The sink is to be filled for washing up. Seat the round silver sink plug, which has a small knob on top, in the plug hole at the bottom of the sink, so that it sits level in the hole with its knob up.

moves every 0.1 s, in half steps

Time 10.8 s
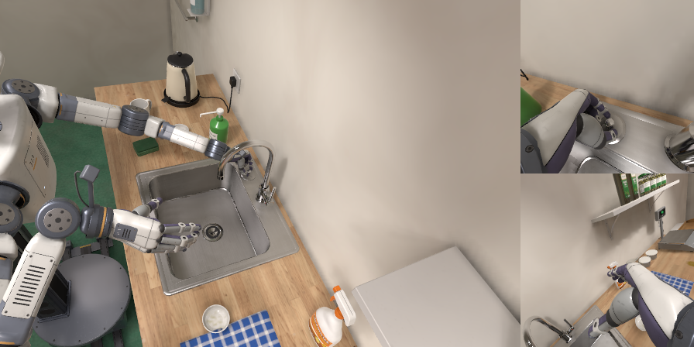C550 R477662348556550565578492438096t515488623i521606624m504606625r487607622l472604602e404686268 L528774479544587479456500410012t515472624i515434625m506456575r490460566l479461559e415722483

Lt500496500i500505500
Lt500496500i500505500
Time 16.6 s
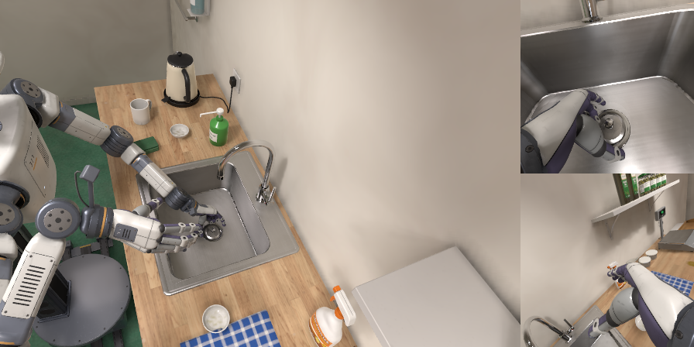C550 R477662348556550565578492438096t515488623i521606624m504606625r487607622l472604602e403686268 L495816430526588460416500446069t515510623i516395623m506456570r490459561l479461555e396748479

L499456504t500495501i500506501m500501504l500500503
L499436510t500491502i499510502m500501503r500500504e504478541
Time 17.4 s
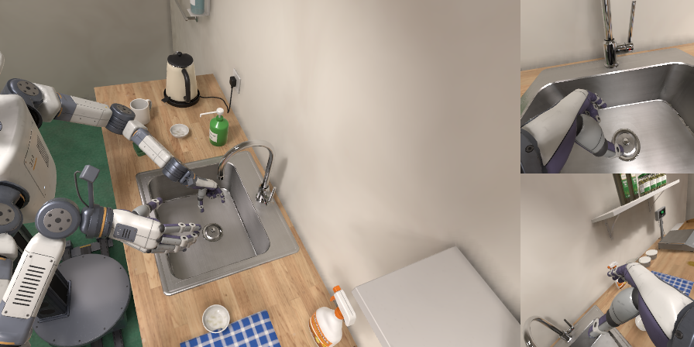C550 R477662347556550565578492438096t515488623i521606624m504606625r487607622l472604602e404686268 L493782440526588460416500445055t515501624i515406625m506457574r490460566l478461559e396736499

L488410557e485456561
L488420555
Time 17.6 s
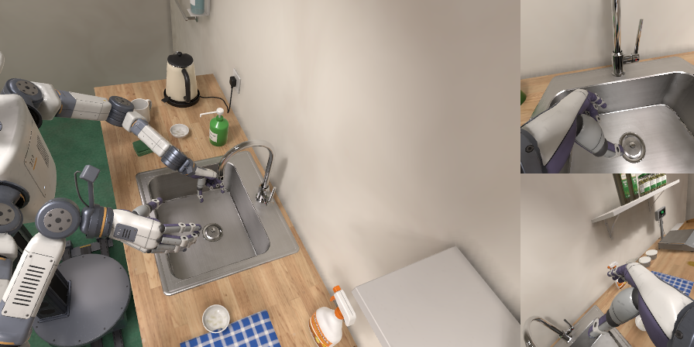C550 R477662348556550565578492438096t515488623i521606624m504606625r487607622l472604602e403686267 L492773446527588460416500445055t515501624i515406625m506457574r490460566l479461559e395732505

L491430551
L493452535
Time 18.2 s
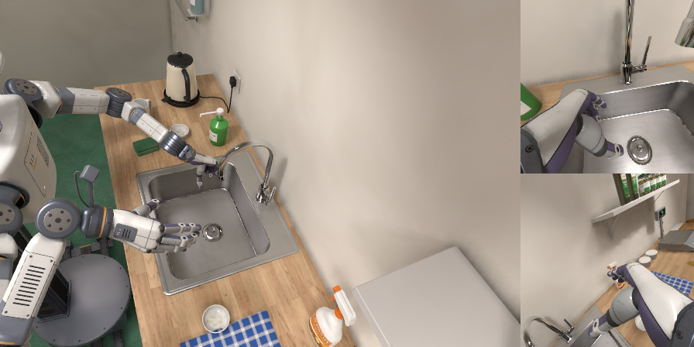C550 R477662347556550565578492438096t515488623i521606624m504606625r487607622l472604602e404686268 L491765452526588460416500446055t515501624i515406625m506457574r490460566l479461559e392727511

hold
hold
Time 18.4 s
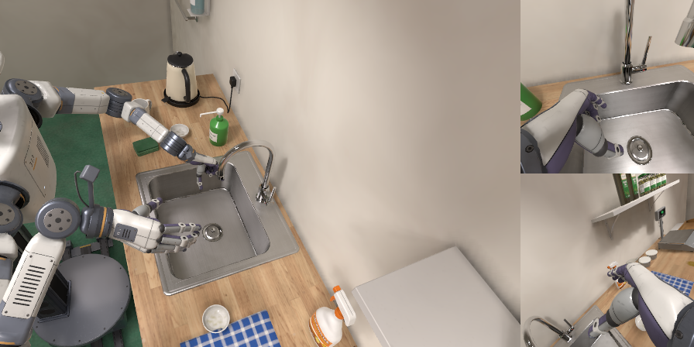C550 R477662348556550565578492438096t515488623i521606624m504606625r487607622l472604602e404686268 L491765452526588460416500446055t515501624i515406625m506457574r490460566l479461559e392727511

hold
hold
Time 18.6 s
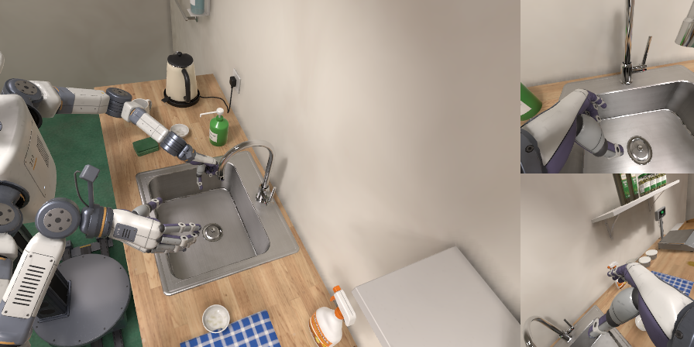C550 R477662348556550565578492438096t515488623i521606624m504606625r487607622l472604602e404686268 L491765452526588460416500446055t515501624i515406625m506457574r490460566l479461559e392727511

hold
hold
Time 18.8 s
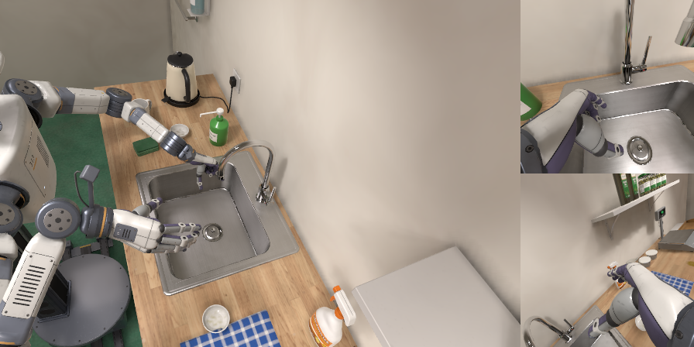C550 R477662348556550565578492438096t515488623i521606624m504606625r487607622l472604602e404686268 L491765452526588460416500446055t515501624i515406625m506457574r490460566l479461559e392727511

done
